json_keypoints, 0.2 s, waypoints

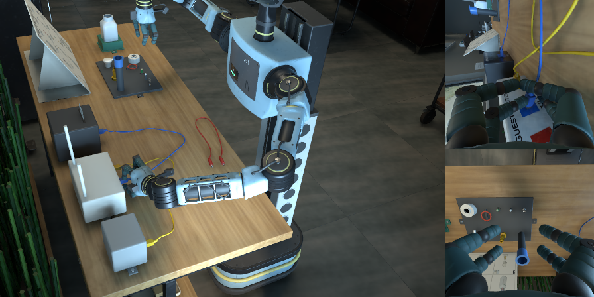R 336 -370 1041, 0 0 -100, 0 100 0, 54, tips 19 -35 118, 19 35 118, -19 35 118, -19 -36 118. L 568 158 895, 21 -90 -38, -7 37 -93, 0, tips 19 6 109, 19 -8 110, -19 7 120, -19 39 132. Base. Camera 815 1184 1863, -37 -68 -64, -90 43 7
{"right": {"points": [335.5, -369.8, 1160.6, 335.6, -406.6, 1040.6, 335.6, -332.9, 1040.6], "thumb": [18.6, -34.9, 117.7], "index": [18.6, 35.0, 117.8], "middle": [-18.6, 35.2, 117.7], "ring": [-18.6, -35.5, 118.0]}, "left": {"points": [543.3, 266.8, 940.2, 567.4, 162.1, 885.7, 568.8, 154.7, 904.2], "thumb": [18.6, 6.4, 109.2], "index": [18.6, -7.5, 109.7], "middle": [-18.6, 6.6, 119.9], "ring": [-18.6, 39.2, 131.6]}, "base": [0.0, 0.0, 0.000]}

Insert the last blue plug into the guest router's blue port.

{"right": {"points": [335.9, -369.6, 1160.5, 336.0, -406.7, 1040.5, 335.9, -332.6, 1040.5], "thumb": [18.6, -35.1, 117.7], "index": [18.6, 34.9, 117.9], "middle": [-18.6, 35.3, 118.0], "ring": [-18.6, -35.5, 118.1]}, "left": {"points": [543.7, 267.1, 938.9, 567.8, 162.4, 884.5, 569.2, 155.0, 903.0], "thumb": [18.6, 5.8, 108.3], "index": [18.6, -6.8, 109.5], "middle": [-18.6, 7.6, 119.0], "ring": [-18.6, 36.4, 131.6]}}
